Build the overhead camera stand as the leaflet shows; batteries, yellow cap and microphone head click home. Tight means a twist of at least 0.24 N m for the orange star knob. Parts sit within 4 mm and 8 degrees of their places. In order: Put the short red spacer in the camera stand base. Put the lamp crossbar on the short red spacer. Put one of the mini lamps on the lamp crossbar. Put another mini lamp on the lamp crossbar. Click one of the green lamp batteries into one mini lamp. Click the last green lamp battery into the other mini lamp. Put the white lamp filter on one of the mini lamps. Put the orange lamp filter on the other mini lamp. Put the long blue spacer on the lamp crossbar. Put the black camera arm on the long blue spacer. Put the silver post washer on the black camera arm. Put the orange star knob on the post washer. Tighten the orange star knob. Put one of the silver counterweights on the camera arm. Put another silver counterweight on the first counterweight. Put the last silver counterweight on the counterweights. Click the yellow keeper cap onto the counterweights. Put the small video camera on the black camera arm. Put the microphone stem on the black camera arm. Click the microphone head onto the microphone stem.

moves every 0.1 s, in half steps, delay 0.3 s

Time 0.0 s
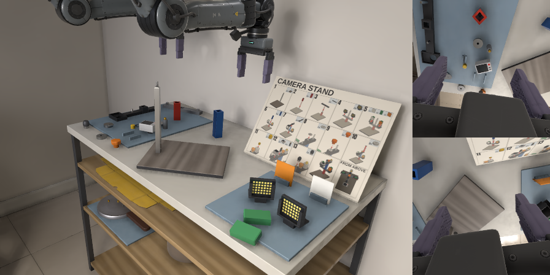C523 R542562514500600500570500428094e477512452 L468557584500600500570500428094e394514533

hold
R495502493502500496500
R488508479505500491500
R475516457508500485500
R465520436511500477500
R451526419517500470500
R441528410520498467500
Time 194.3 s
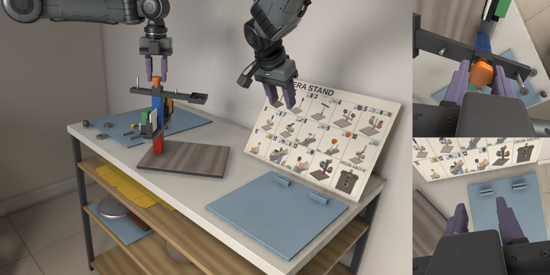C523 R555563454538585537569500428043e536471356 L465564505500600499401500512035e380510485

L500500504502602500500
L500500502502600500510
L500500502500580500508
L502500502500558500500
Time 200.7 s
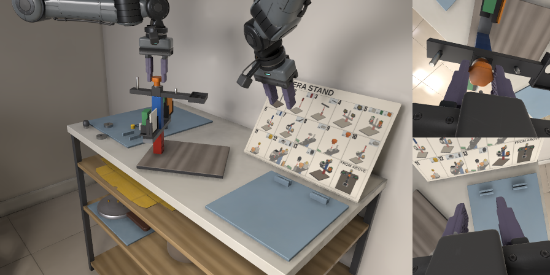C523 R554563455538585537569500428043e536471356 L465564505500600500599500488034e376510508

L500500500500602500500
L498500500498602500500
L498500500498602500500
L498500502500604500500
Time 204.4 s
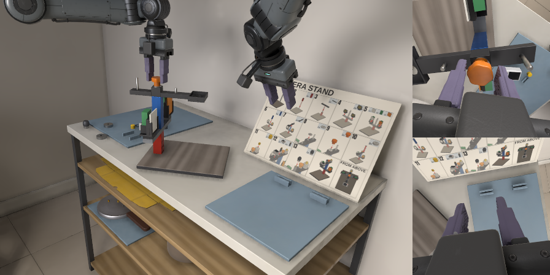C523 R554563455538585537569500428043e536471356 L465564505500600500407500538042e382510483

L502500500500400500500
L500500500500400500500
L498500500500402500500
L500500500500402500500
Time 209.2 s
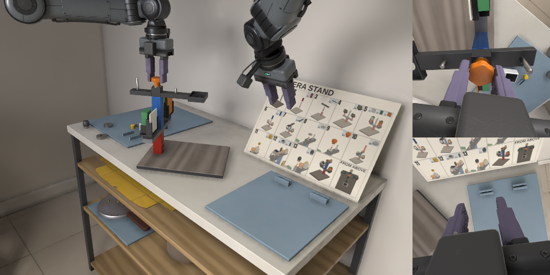C523 R554563455538585537569500428043e536471356 L465564505500600500409500541035e382510484

hold
hold
hold
L498500500500518500500
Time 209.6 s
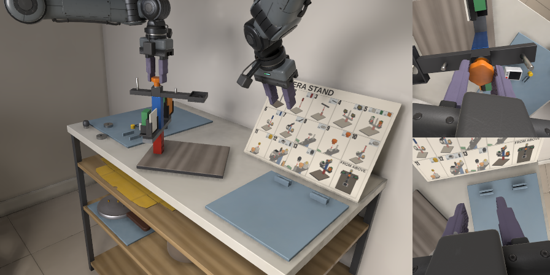C523 R555563455538585537569500428043e536471356 L465564505500600500412500548034e382510483

L498500500500534500500
L498500498500552502500
L498500498500564502500
L498500500500556500500
L498500500500542500500
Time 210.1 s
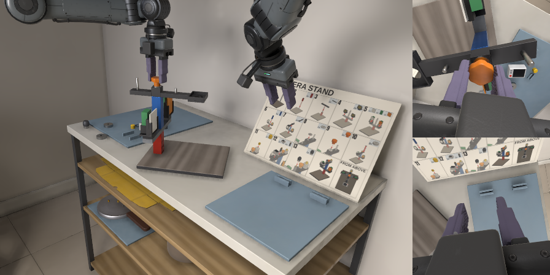C523 R555563455538585537569500428043e536471356 L465564505501600500416501554035e383510482

L498502500500526500500
hold
hold
L498502500500502502510
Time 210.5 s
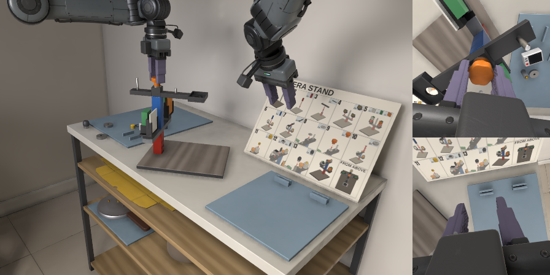C523 R555563455538585537569500428043e536471356 L465564505500600500445500583035e385510480

hold
hold
hold
L502498502
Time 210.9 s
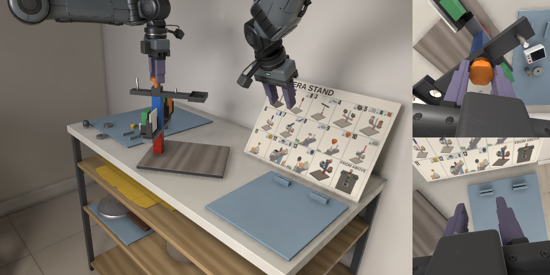C523 R555563455538585537569500428043e536471356 L465564505500600500448500585034e386510479

L502494500500492500500
L500490500500482500500e503498490
L500484500500468500500e500498486
L500478500500456500500e498496486
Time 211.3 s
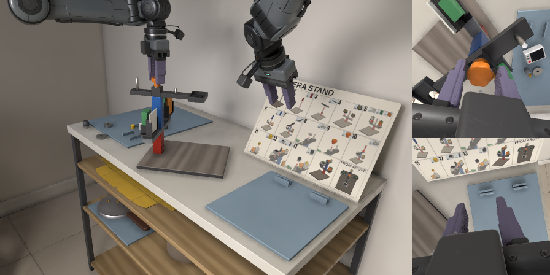C523 R554563455538585537569500428043e536471356 L465564505500600500449500586044e386510479

L498472500500446500500e496496486
L494472503500438500514e492494487
L477478513500436500500e480492486
L458488523500438500500e466488486
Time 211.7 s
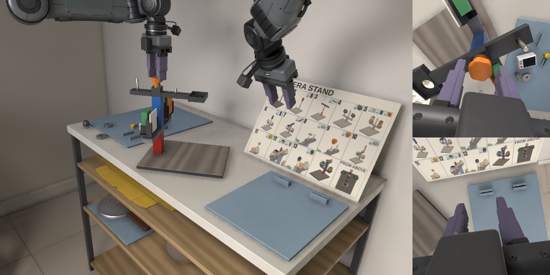C523 R554563455538585537569500428043e536471356 L465561505500600500431500572044e386510477

L443498533502438500500e458484485
L438504535502438500500e454480485
L438514535500438500500e452480489
L441524533500438500500
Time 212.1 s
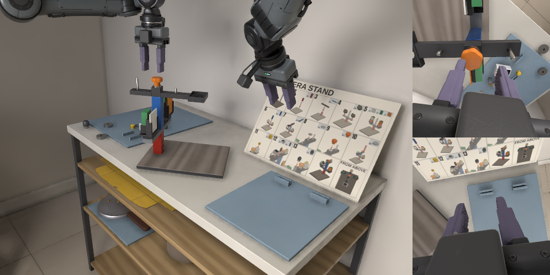C523 R555563455538585537569500428043e536471356 L461556507500600499407500537044e382508473

L449538530500438500500
L453548528500438502500
L457556525500438502500
L458560523500438500500
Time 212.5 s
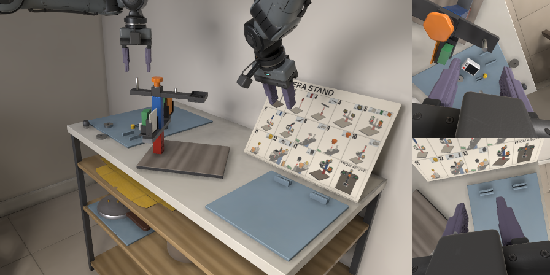C523 R554563455538585537569500428043e536471356 L446559515500600500401500484058e372503470

L458560523502436500500
L456560523502438500500
L459560525500438500500
L458562523500438500500
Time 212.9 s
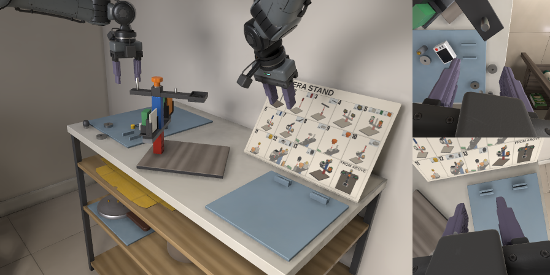C523 R554563455538585537569500428043e536471356 L437571521500600499420500440058e364501474

L460560523500438500500
L456560523502438500500
L460560523502438500500
L459560525500438500500
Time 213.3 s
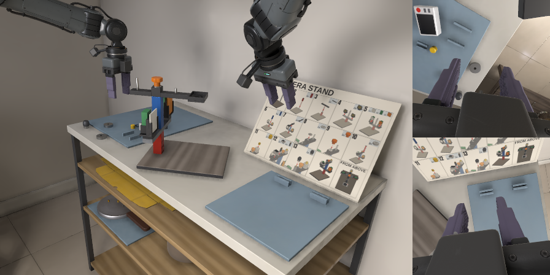C523 R555563455538585537569500428043e536471356 L427585526500600500457500410058e362500473

L461560525500438500500e556514478
L458560523500438500500
L458558521500438500500
L460556523502442502500
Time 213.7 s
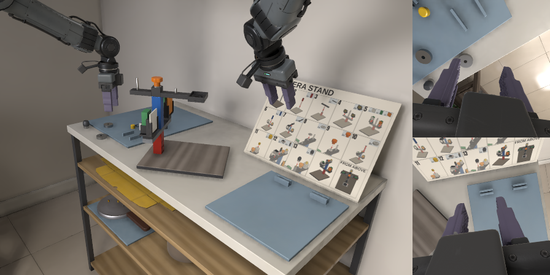C523 R554563455538585537569500428043e536471356 L418598531500600500504500400058e369501468

L468548520502450502500
L474538515500460500500
L481526510500472500500
L489518505500482500500
